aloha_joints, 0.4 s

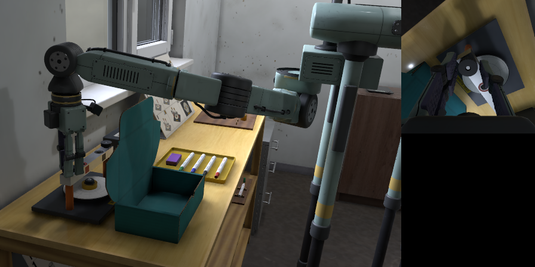R joints -71 103 89 58 -101 -98 -46, 714 429 129, 0 0 -100, 85 -53 0, 37. Torso joints 615. Base. Camera 227 1205 521, 21 -92 -32, -97 -25 7
[-1.237, 1.804, 1.549, 1.006, -1.756, -1.713, -0.797, 0.31, 0.615, 0.000, 0.000, 0.000]

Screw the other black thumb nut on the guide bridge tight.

[-1.238, 1.818, 1.575, 1.008, -1.782, -1.697, -1.681, 0.31, 0.616, 0.000, 0.000, 0.000]
